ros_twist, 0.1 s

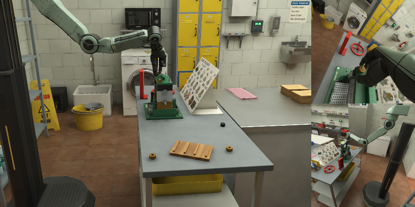R 716 28 1083, -1 1 -100, 33 94 0, 35, tips 21 32 148, 32 86 150, 8 86 151, -13 49 79. Base. Camera 597 -1579 1460, 7 94 -33, 100 -7 0

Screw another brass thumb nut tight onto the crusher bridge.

twist: {linear: {x: -0.039, y: 0.078, z: -0.014}, angular: {x: 0.00, y: 0.00, z: 0.00}}
gripper: {position: 0.031}
thumb: {thumb_x: 0.000, thumb_y: 0.000, thumb_z: 0.000}
index: {index_x: 0.000, index_y: 0.000, index_z: 0.000}
middle: {middle_x: 0.003, middle_y: -0.013, middle_z: -0.004}
ring: {ring_x: 0.000, ring_y: 0.000, ring_z: 0.000}
cmd_vel: {linear: {x: 0.002, y: 0.000}, angular: {z: -0.01}}
